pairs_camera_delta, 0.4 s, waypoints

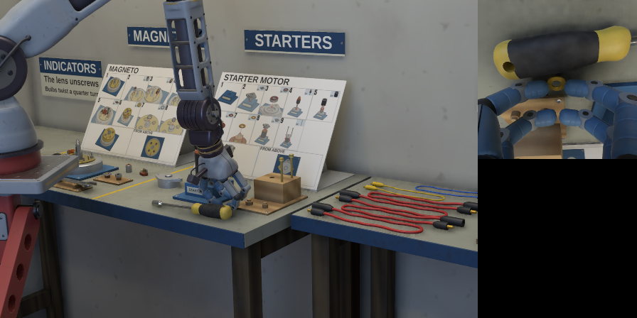R -21 107 1897, 27 83 48, -75 -14 65, 16, tips 18 -16 131, 18 16 131, -18 9 128, -18 -9 128. Base. Camera 573, -4 -97 -24

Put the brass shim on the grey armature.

position x=+4 y=-87 z=-8 rotation rx=-2.6 ry=+7.0 rz=+1.5 grip=-15 thumb thumb_x=+0 thumb_y=+2 thumb_z=-2 index index_x=+0 index_y=-5 index_z=-2 middle middle_x=+0 middle_y=+2 middle_z=+1 ring ring_x=+0 ring_y=-2 ring_z=+1 | base forward=+0 left=+0 turn_left=+0.0
